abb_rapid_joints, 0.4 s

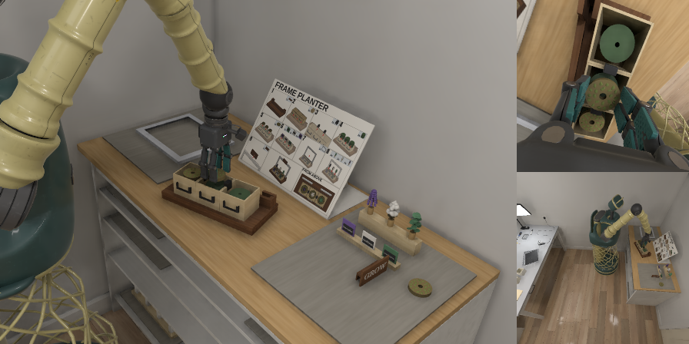R joints 149 -8 29 118 -16 -33 93, 579 55 132, 0 0 -100, -76 -65 0, 53. Torso joints 629. Base. Camera 260 -1174 915, 29 80 -53, 95 -32 4
MoveAbsJ [148.8,-7.6,29.4,117.6,-16.4,-32.9,92.6], vmax, fine, tool0;
g_MoveTo 53.3;
Set_torso [628.7];
Set_base [0.0,0.0,0.0];

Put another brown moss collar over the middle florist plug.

MoveAbsJ [147.5,-8.6,28.7,117.7,-16.5,-31.0,92.5], vmax, fine, tool0;
g_MoveTo 43.9;
